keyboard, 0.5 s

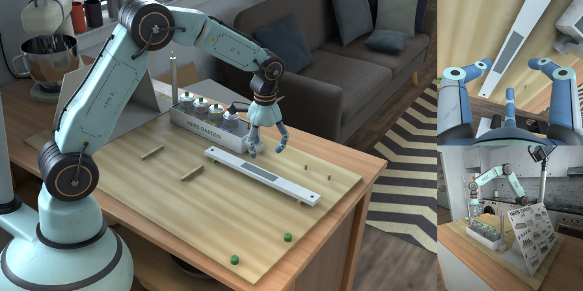R 122 772 1186, 1 100 1, 64 -1 76, 71, tips 0 -43 146, 38 22 146, -38 22 146. Base. Camera 889, 0 54 84, 100 0 0

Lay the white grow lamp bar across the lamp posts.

> f54 s1
